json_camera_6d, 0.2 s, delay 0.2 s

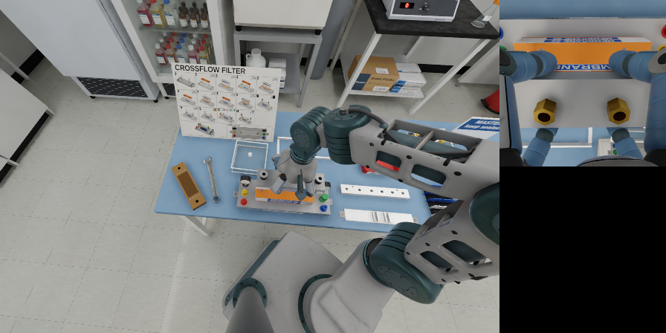R 128 46 628, 0 47 89, -64 -68 36, 76, tips 0 -48 156, 48 0 157, 0 48 157, -48 0 157. Base. Head 43 62. Camera 744, 0 -46 -89
{"arm": {"position": [0.128, 0.046, 0.628], "rotation": [-0.769, 0.565, -0.299, -0.639, -0.681, 0.356], "gripper": 0.076, "thumb": [0.000, -0.048, 0.156], "index": [0.048, 0.000, 0.157], "middle": [0.000, 0.048, 0.157], "ring": [-0.048, 0.000, 0.157]}, "base": [0.000, 0.000, 0.000], "head": [0.758, 1.087]}

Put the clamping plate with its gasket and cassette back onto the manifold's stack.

{"arm": {"position": [0.127, 0.055, 0.639], "rotation": [-0.769, 0.565, -0.300, -0.639, -0.682, 0.355], "gripper": 0.062, "thumb": [0.000, -0.014, 0.144], "index": [-0.002, 0.000, 0.133], "middle": [0.000, -0.003, 0.133], "ring": [0.003, 0.000, 0.133]}, "base": [0.000, 0.000, 0.000], "head": [0.758, 1.087]}
